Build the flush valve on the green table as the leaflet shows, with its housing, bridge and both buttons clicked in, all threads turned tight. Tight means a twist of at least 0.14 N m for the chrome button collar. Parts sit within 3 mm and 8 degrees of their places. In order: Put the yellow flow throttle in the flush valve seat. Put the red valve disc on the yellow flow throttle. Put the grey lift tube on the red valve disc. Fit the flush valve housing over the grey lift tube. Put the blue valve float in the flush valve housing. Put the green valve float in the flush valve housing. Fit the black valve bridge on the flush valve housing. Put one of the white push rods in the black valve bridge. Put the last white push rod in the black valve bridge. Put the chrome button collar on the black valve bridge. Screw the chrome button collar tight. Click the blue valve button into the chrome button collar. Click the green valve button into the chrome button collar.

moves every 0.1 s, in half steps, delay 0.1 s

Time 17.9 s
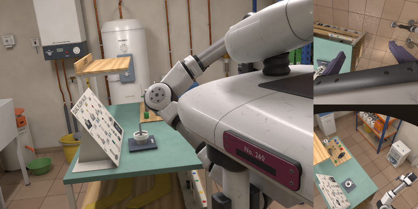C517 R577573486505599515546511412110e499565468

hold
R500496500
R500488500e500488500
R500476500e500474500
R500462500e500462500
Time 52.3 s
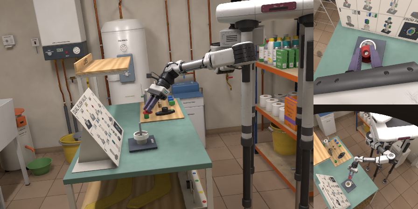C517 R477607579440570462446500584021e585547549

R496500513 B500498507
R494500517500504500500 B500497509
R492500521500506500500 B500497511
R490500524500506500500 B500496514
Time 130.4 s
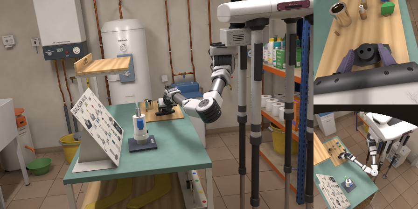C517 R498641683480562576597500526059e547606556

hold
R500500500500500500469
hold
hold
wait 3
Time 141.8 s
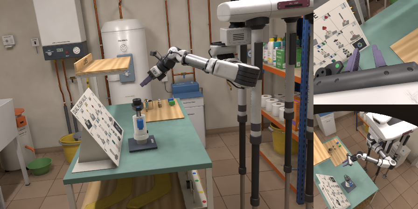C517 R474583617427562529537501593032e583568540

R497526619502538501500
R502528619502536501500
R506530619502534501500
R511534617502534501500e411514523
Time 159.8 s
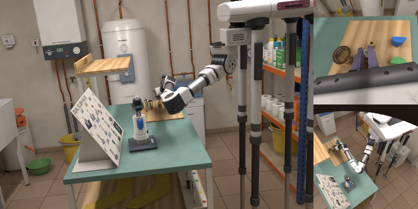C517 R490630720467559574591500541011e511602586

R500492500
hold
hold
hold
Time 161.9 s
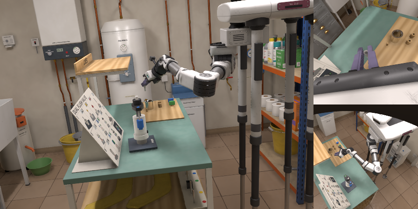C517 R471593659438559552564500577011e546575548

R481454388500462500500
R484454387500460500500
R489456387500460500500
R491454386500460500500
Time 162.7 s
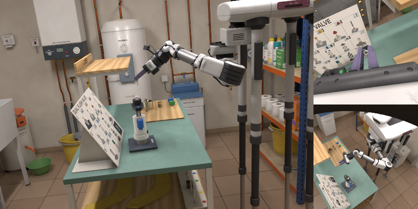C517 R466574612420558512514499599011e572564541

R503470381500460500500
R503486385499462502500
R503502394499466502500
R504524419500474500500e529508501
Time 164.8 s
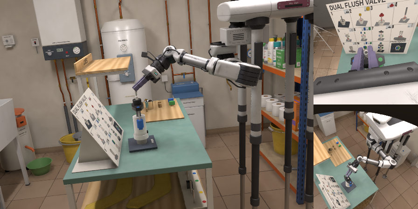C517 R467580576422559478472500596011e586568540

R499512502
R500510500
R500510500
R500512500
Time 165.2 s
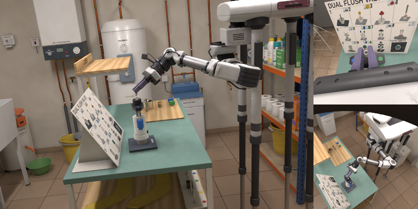C517 R467582576422559477472500596011e586569540

R499512502
R499510502
R499506502
hold
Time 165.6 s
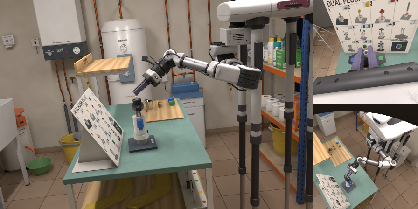C517 R467584575422559477472500596011e586570541

R500502500501500498510
R500500500501500498508
hold
hold
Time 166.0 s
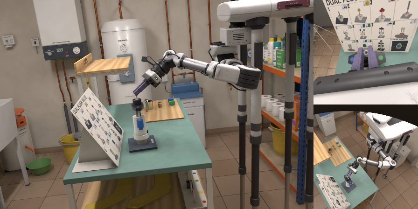C517 R467585575423559477472500596011e586570541

hold
R500500500
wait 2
R504492502
R509480504500500500540
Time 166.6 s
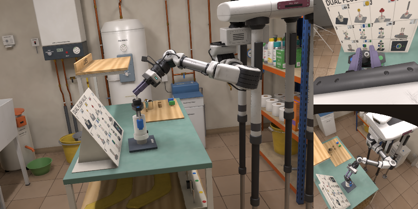C517 R467584576423559478472500596019e586570541

R517466511500502500540
R523458520501502498540
R527468545504502493540e490458502
R528486570504502487540e470446503
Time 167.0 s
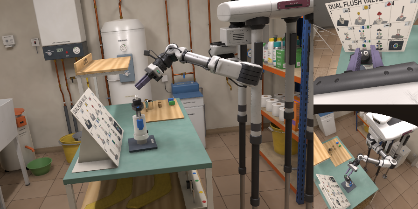C517 R470577579423560478473500596032e587567541

R523506594505502480537
R519518605507500477500
R517530611508498475500
R517536611509498473500
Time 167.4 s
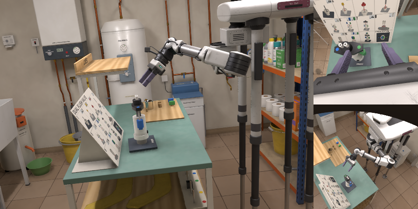C517 R475579599432571482473499596076e576556541

R519540610507498472500
R522544609507496472500
R526546606509496473500
R527548604509498473500
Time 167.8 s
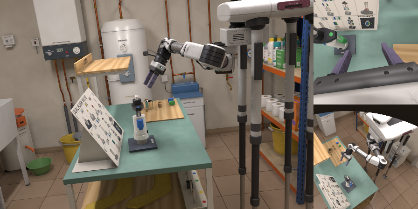C517 R480587621447583484471500596076e553547548

R527550604508498475500
R526550606510498476500
R521550606510498476500
R517550606509500478500
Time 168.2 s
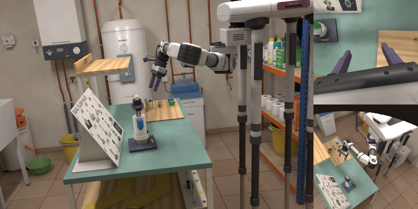C517 R485597643463592488469500595076e531544560

R512548606508500479500
R510548607508500479500
R503546606507500481500
R499546606506500483500
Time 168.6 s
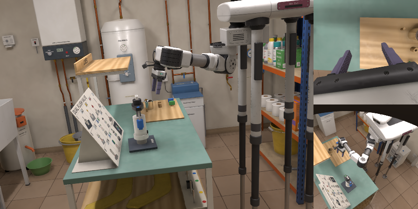C517 R488607665478597492468500595076e512547577

R494544608506502483500
R487542607506502483500
R479538606505502485500e453544595
R471534604504500487500
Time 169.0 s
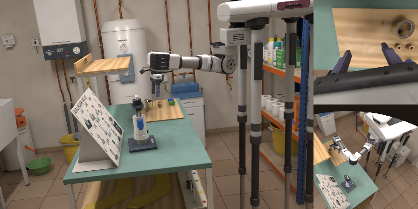C517 R486616688490599496469501595076e499553597

R459532600505500489500
R450528593504502491500
R448528575504502493500
R453528555503500495500
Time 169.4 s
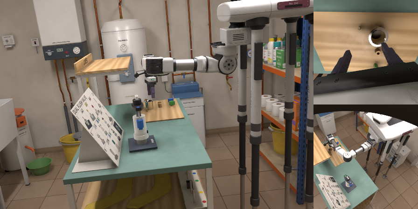C517 R478622708498600498470501595076e493561617

R469526531
R484522514
R494514504
hold
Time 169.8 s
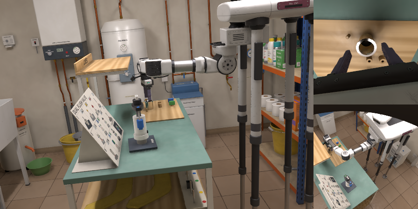C517 R473628714500600499469501595076e491565626

hold
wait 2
R504492500
R512486499500502500500
R521482499
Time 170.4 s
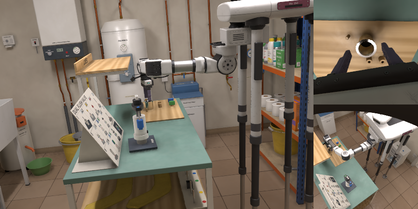C517 R473628714500600500469500595076e491565626

R527482500502504501500
R515484501
R500486500501500498500
R488500501
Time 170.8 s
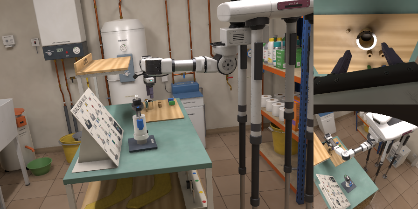C517 R477624714499600500471499596076e492563624

R485516504
R489524504
R495522502
R500514500
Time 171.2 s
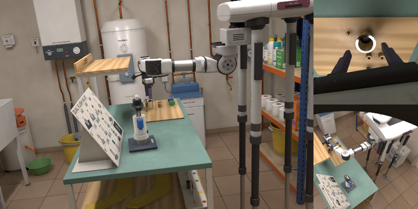C517 R474626715500600500471500596076e491564625

hold
hold
hold
R500504500499500502500
R500512500
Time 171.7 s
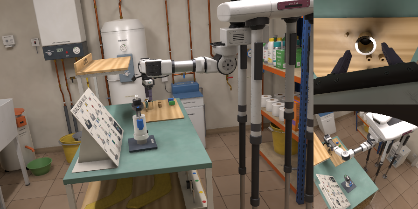C517 R474628715500600500471500596076e491565625

R500522500
R500530500
R500536500
R500536500
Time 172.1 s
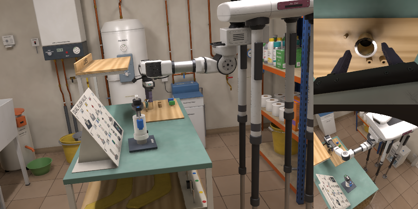C517 R474632714499600500471500596076e491566626

R500526500
R500516500
R500508500
hold
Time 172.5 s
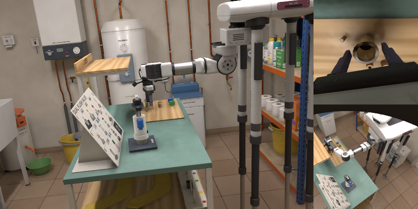C517 R474637714499600500471500596076e491569626

hold
R500500500500500500474
hold
hold
hold
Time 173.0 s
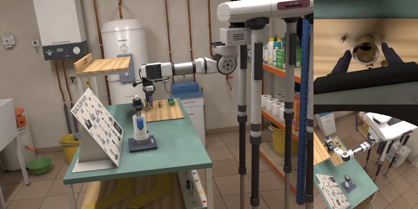C517 R474638714499600500471500596069e491569626

hold
hold
R500496500
R500490500
R500480500
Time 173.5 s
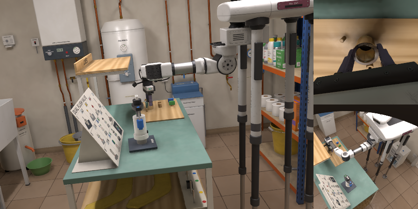C517 R474637714499600500471500596055e491569626

R500468500
R500466500
R500474500
R500484500498500499500
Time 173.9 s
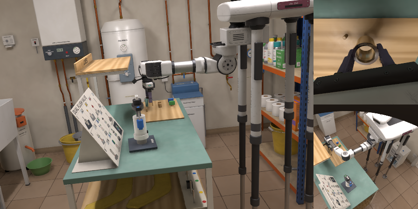C517 R474631714499600500471500596055e491567626

hold
hold
hold
R502492496
R506482492500498500500
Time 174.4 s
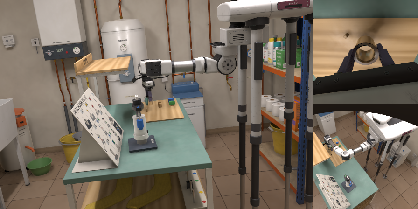C517 R474630715500600499471501596055e491565626

R519470480500490500500
R534462463500482500500
R547458441500474500500e510480434
R553458424500468500500
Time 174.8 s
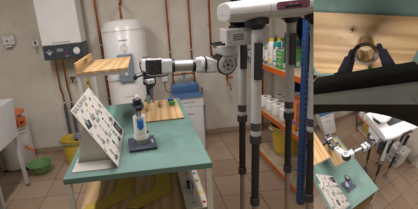C517 R478625710499600499465500594055e492562621

R550460413500464500500
R544458406501464498500
R533456401501464498500
R525454399499464497500
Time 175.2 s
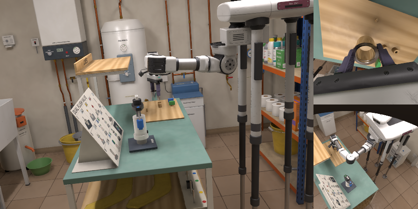C517 R488616693499600500443499583055e496557603

R519454398498464499500
R512452399500464500500e558478408
R506450398500462500500e564482411
R499450397498462499500e568482416
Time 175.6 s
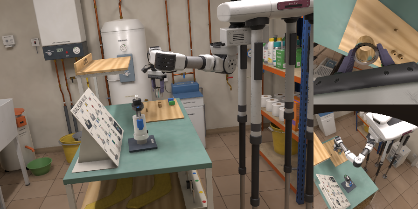C517 R492607672499600500424499566055e507552583

R494450399498464499500
R489450401500464500500
R484448401500464500500
R480448401500462500500
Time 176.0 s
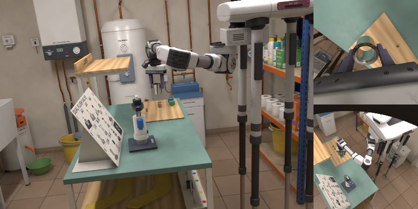C517 R491596652499600500410499543055e521548567

R477450402498462499500
R473450402498462499500e560488465
R473450402500464500500
R471454401500464500500
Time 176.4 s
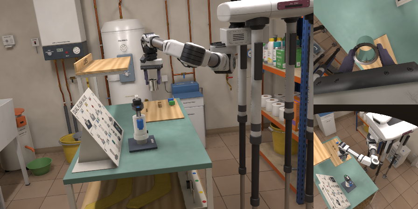C517 R486586631500600499402500518055e536544557

R471456401500464500500e561454485
R471458401498464499500e558450491
R472458399497464501500
R473464397500466500500
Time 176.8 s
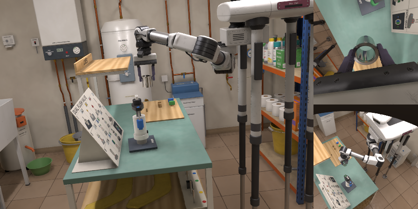C517 R480576611500600500400500492055e548537553

R472468395500466500500
R469476396500468500500
R469490400497470501500
R471506410497476501500
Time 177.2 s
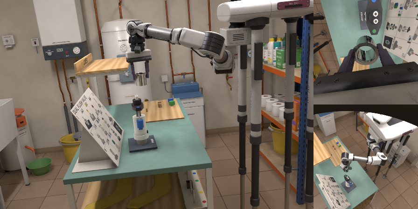C517 R474569589500600500405500468055e553535552

R477526433498484499500
R485540459500490500500
R491538482e501528489
R498528495
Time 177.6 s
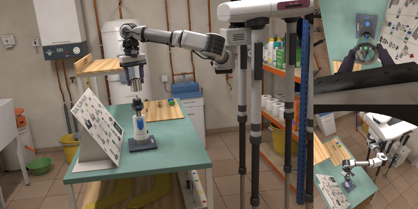C517 R469573575500600500410500456055e554537551

R499514502
hold
hold
hold
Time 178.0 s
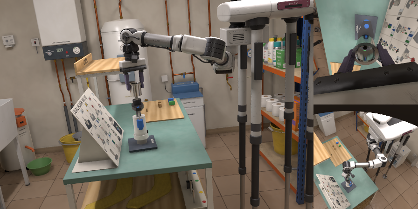C517 R469577574500600500411500455055e554540550

R500502500
R500504500
R501508503
R501510503
R501510503
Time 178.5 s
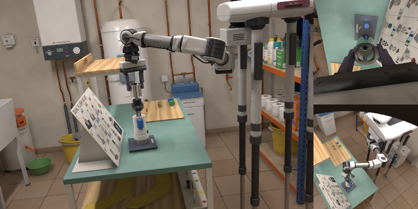C517 R469578574500600500411500455055e554540550

R498510504
R498510504
R501510503
R502510501
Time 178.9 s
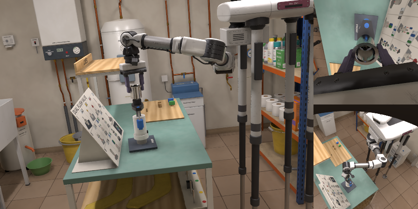C517 R469581575500600499411500455055e554541549

R500512500
R499512502
R499510502
R500510500
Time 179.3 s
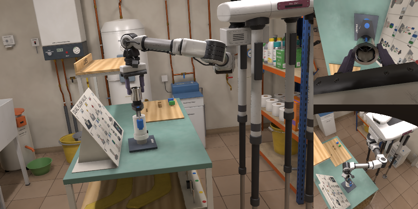C517 R469583575500600500411500455055e554542549

R500510500
R500510500
R500510500
R500510500
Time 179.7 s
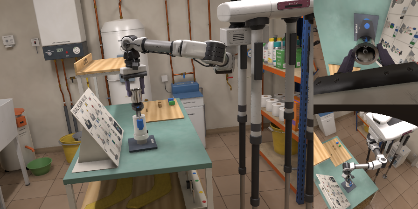C517 R469585575500600500411500455055e554543549

R500510500
hold
R500504500
hold
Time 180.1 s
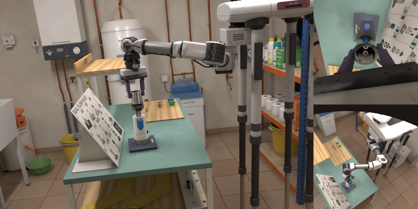C517 R469587575500600499411500455055e554544548

hold
hold
hold
R502502501500500500506
R500504500500508500500
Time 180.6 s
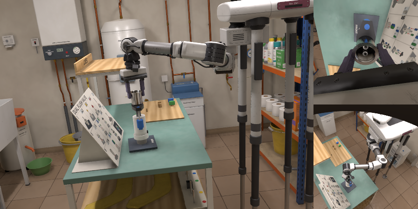C517 R469587575500600500411500455055e554544548

R500506500500544500500
R500506500500586500500
R499506502500608500500
R499506502500614500500e501504498
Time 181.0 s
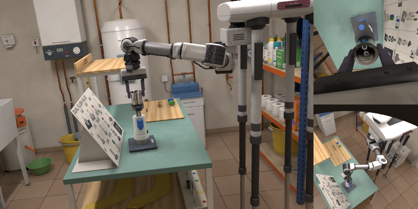C517 R469587575500600500400500493055e554546548

R499504502500616500500
R497504501500616500500
R497504501500614500500e500502500
R497504501500614500500e501490503
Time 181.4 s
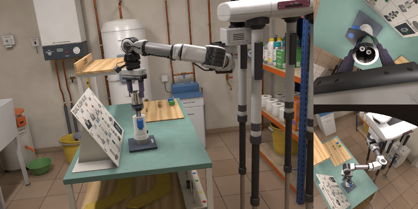C517 R469587575500600500426500567055e553547547

R497504501500616500500
R496504503498616499500
R496504503498616499500e499494502
R496504503498614499500
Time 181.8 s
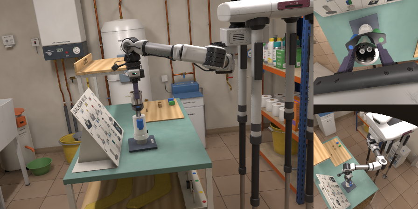C517 R469587575500600500498500600055e554548547

R496504503500614500500
R496504504500616500500e497500501
R496504504500616500500e501490503
R496504504498616499500
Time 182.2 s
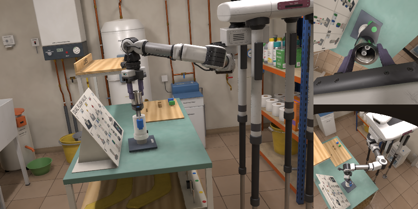C517 R469587575500600500571500571055e554547547

R496504503498616499500
R498504504500616500500e500498500
R498504504500614500500
R497504505500614500500
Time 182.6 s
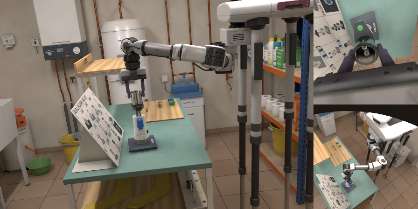C517 R469587574501600500600499497055e553547548

R499504506500616500500e500500500
R500504504500616500500e506488501
R500504504500616500500
R502502505500616500500
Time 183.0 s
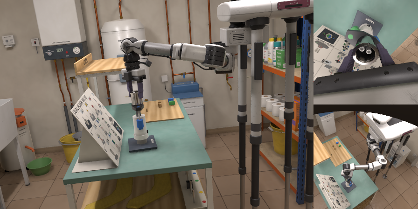C517 R469587574500600499567499426055e553546548

R502502505500616500500
R502502505501608498500
R502502505501570498500
hold
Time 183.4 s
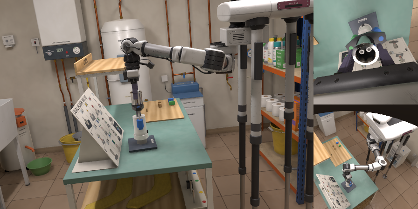C517 R468588575500600500497500400055e553550547

R503502504500506500500
hold
hold
hold
R502502505500502500511
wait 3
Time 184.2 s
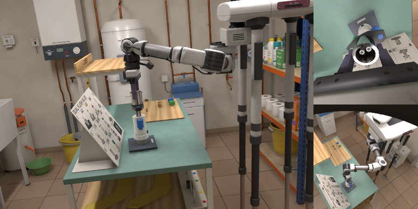C517 R469588575500600500491500400055e552551547

hold
R501500498
R501500498500494500500
R501500498500456500500
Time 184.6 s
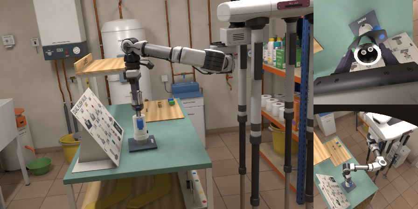C517 R469588575500600500491500400066e552551547

R500500500500414500500
R500500500500392500500
R500500500502388501500
R500500500502388501500
